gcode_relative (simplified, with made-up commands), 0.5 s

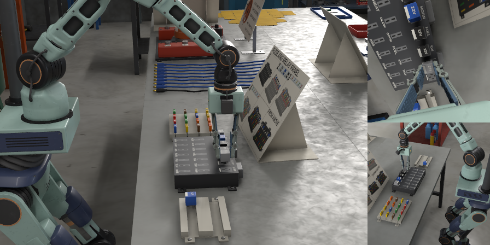R 544 -87 886, -1 0 -100, 100 0 -1, 27. Base. Camera 387 -1618 1558, 2 93 -36, 100 -4 -3

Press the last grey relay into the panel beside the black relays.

G91 G1 X0.7 Y0.8 Z-15.9 A0.0 B0.0 C0.0 S16.0
